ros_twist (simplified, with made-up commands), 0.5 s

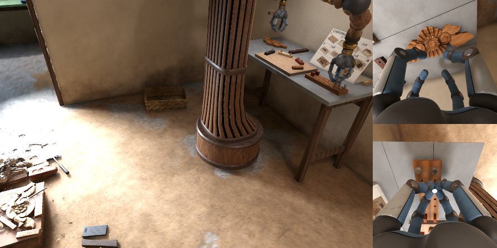R 431 -518 80, 0 -1 -100, -72 70 -1, 11, tips 0 -15 179, 15 0 179, 0 15 179, -16 0 179. L 687 433 143, 0 0 -100, -44 90 0, 62, tips 0 41 179, 41 0 179, 0 -41 179, -41 0 178. Base. Camera -1059 -1568 808, 31 75 -58, 93 -37 1

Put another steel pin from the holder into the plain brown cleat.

right_twist: {linear: {x: -0.014, y: 0.179, z: 0.058}, angular: {x: 0.00, y: 0.00, z: 0.00}}
right_gripper: {position: 0.000}
right_thumb: {thumb_x: 0.000, thumb_y: 0.000, thumb_z: 0.000}
right_index: {index_x: 0.000, index_y: 0.000, index_z: 0.000}
right_middle: {middle_x: 0.000, middle_y: 0.000, middle_z: 0.000}
right_ring: {ring_x: 0.000, ring_y: 0.000, ring_z: 0.000}
left_twist: {linear: {x: 0.000, y: 0.000, z: 0.000}, angular: {x: 0.00, y: 0.00, z: 0.00}}
left_gripper: {position: 0.062}
left_thumb: {thumb_x: 0.000, thumb_y: 0.000, thumb_z: 0.000}
left_index: {index_x: 0.000, index_y: 0.000, index_z: 0.000}
left_middle: {middle_x: 0.000, middle_y: 0.000, middle_z: 0.000}
left_ring: {ring_x: 0.000, ring_y: 0.000, ring_z: 0.000}
cmd_vel: {linear: {x: 0.000, y: 0.000}, angular: {z: 0.000}}
